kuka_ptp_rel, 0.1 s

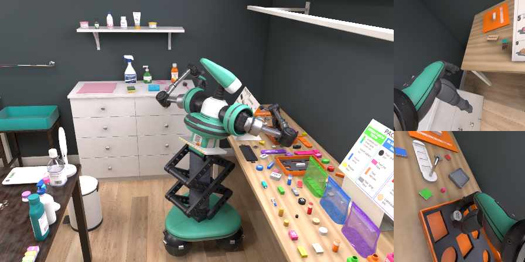R joints 79 46 -63 111 47 -78 47, 585 -123 30, 1 -2 -100, 98 19 0, 22, tips 14 28 124, 24 66 125, 6 64 126, -10 43 56, -22 42 51. L joints 143 112 -88 118 87 -91 11, 389 497 207, 0 0 -100, -99 -12 0, 96, tips 15 12 123, 21 -106 124, 4 -106 125, -13 -107 122, -28 -104 102. Torso joints 127. Base. Camera -1185 -1361 953, 58 70 -42, 78 -63 2

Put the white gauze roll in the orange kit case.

R: GRIP(22.0)
R: SET_thumb({thumb_x 0.0, thumb_y -2.2, thumb_z 0.1})
R: SET_index({index_x 0.1, index_y 2.1, index_z 0.1})
R: SET_middle({middle_x 0.0, middle_y 2.0, middle_z 0.0})
